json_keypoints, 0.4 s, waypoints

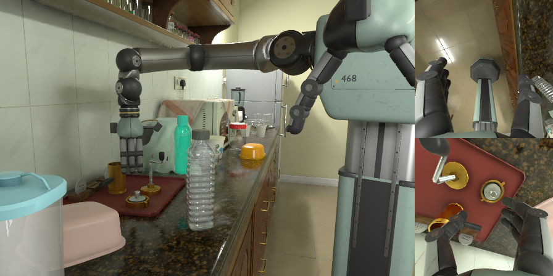R 390 -602 961, 2 4 -100, 58 81 4, 64, tips 0 -41 145, 23 40 147, 0 40 147, -23 41 147. L 585 63 1152, 0 0 -100, 0 -100 0, 126, tips 0 76 145, 23 -74 147, 0 -74 147, -23 -74 147. Base. Camera 964 137 1191, -78 -60 -16, -61 79 1
{"right": {"points": [386.9, -606.5, 1081.2, 365.5, -636.2, 959.5, 414.1, -568.2, 963.2], "thumb": [0.0, -40.9, 145.1], "index": [23.0, 40.5, 146.6], "middle": [0.0, 40.5, 147.1], "ring": [-23.0, 40.6, 146.8]}, "left": {"points": [585.4, 63.1, 1271.8, 585.1, -9.8, 1151.7, 585.1, 136.3, 1151.9], "thumb": [0.0, 75.7, 144.9], "index": [23.0, -74.0, 146.6], "middle": [0.0, -74.0, 146.6], "ring": [-23.0, -74.0, 146.6]}, "base": [0.0, 0.0, 0.000]}

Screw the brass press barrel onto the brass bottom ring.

{"right": {"points": [382.6, -646.0, 1102.0, 375.2, -687.8, 980.7, 390.0, -596.9, 983.4], "thumb": [0.0, -45.5, 145.0], "index": [23.0, 43.8, 146.5], "middle": [0.0, 44.4, 147.0], "ring": [-23.0, 43.9, 146.7]}, "left": {"points": [585.5, 63.0, 1271.6, 585.4, -9.9, 1151.5, 585.4, 136.2, 1151.7]}}
